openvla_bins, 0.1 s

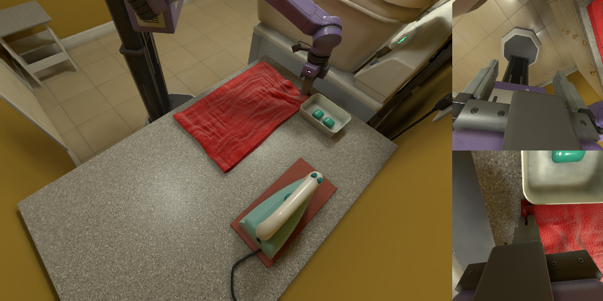R 300 -227 795, 0 58 81, -63 63 -45, 3. L 37 -701 713, -5 49 87, -5 87 -49, 94. Camera 586, 5 -49 -87

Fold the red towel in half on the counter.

129 130 125 128 128 128 0 128 128 128 128 128 128 255
